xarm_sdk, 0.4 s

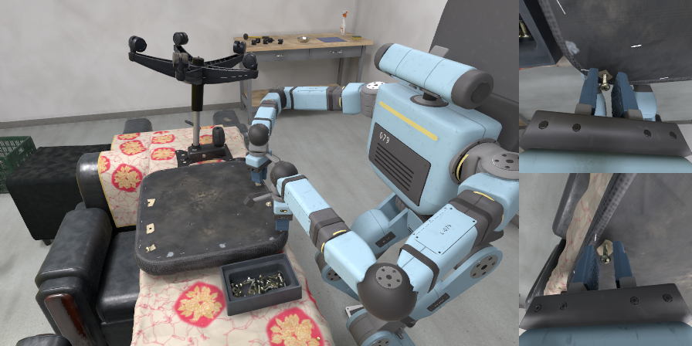R 523 -209 100, 0 0 -100, 74 68 0, 22. L 511 48 94, 0 0 -100, -26 -97 0, 21. Camera 748 767 753, -19 -82 -54, -97 23 0
right.set_servo_cartesian([522.8, -208.9, 99.8, -179.9, 0.0, 132.6])
right.set_gripper_position(196)
left.set_servo_cartesian([511.5, 48.3, 94.3, -179.8, 0.0, -15.0])
left.set_gripper_position(191)

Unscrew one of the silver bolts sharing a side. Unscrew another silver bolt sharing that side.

right.set_servo_cartesian([522.5, -208.9, 100.4, -179.8, 0.0, 78.7])
left.set_servo_cartesian([511.5, 48.6, 95.0, -179.7, 0.0, -68.8])
